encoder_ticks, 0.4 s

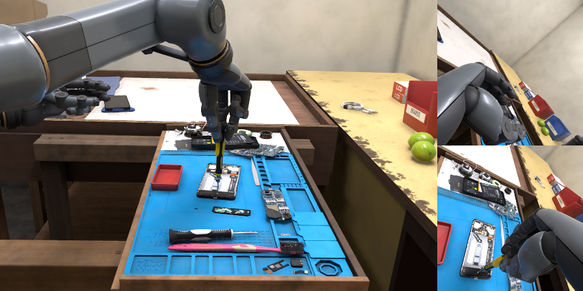R joints 64 47 -50 79 72 -61 3, 727 -147 126, 2 -2 -100, 80 60 1, 3, tips 17 35 123, 24 56 124, 6 53 124, -14 43 56. L joints 121 15 -127 114 -145 100 60, 548 22 160, 89 -45 -2, -45 -89 -5, 43, tips 17 -17 124, 26 -76 125, 6 -76 125, -13 -40 67. Torso joints 496. Camera 451 -746 353, 39 85 -36, 91 -40 3
2773,2580,1482,2948,2863,1348,2078,3,17,35,123,24,56,124,6,53,124,-14,43,56,3428,2213,605,3344,396,3190,2728,43,17,-17,124,26,-76,125,6,-76,125,-13,-40,67,496

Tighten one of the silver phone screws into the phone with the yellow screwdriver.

2756,2486,1458,2977,2462,1124,2766,0,17,46,120,24,50,122,6,48,122,-14,43,56,3426,2213,604,3342,395,3188,2728,43,17,-17,124,26,-76,125,6,-76,125,-13,-40,66,497
